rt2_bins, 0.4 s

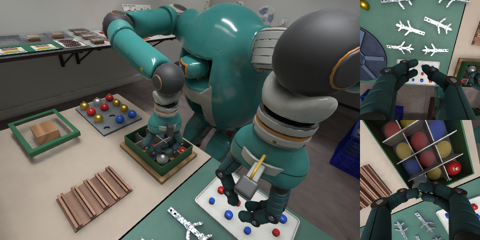R 381 172 75, 1 -2 -100, -97 24 -2, 0, tips 0 -10 130, 12 5 130, -12 9 132. L 403 441 208, 0 0 -100, 21 -98 0, 7, tips 0 13 146, 12 -12 147, -12 -12 146. Base. Camera 601 502 478, -52 -63 -58, -81 58 10

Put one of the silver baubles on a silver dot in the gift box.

0 128 128 112 128 128 128 255 128 128 128 128 128 128 128 127 127 128 128 128 128 128 128 241 128 128 128 128 128 128 128 128 128 128 128 128
